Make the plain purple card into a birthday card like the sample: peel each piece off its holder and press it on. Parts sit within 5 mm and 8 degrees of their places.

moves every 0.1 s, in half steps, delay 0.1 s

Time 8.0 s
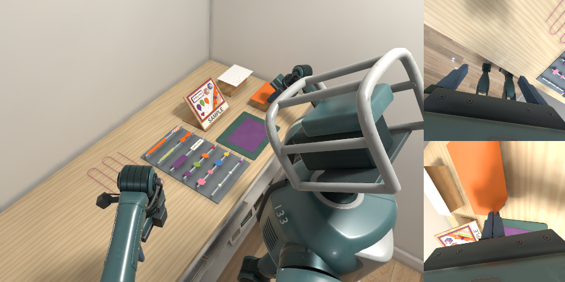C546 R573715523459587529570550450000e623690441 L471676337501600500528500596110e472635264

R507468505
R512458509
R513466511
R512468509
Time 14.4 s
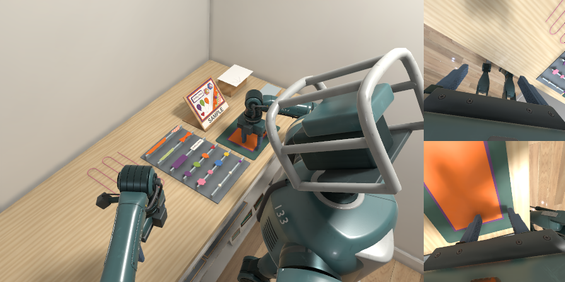C546 R549728469508600495581491442053e617678454 L471676337501600500529500596110e472635264

R520504564507500508500
R520504560506500506500
R515506544505500504500
R507514526
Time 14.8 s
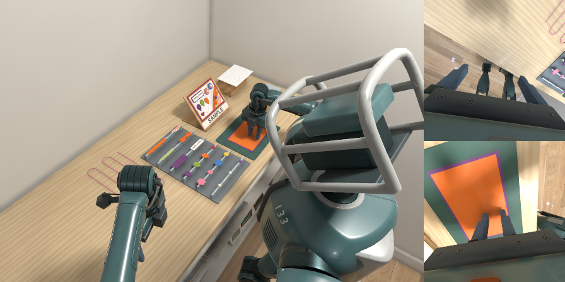C546 R553728481503600497581496442026e620679452 L471676337501600500529500596110e472635264

R502520508
R498516501
hold
R499508498503500505500
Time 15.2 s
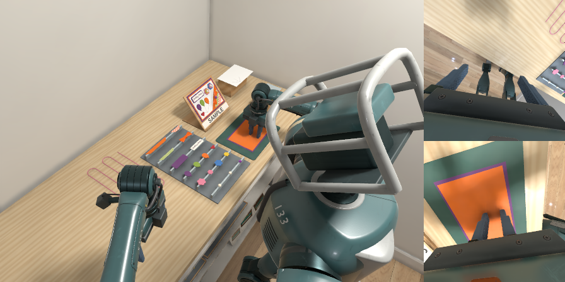C546 R554730484502600499581498442026e620679451 L471676337501600500529500596110e472635264

R499508498505500509500
hold
hold
hold
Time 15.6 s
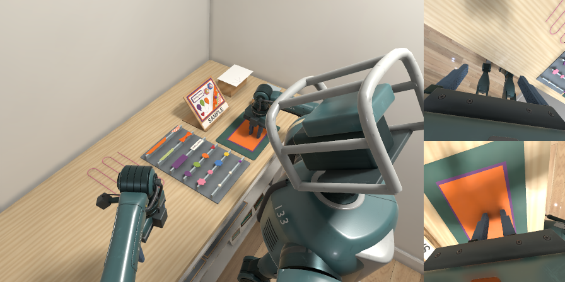C546 R554730484498600502581503442026e622681450 L471676337501600500529500596110e472635264

R499498498
R494490494
R470490466493498499500
R449494441487498498500
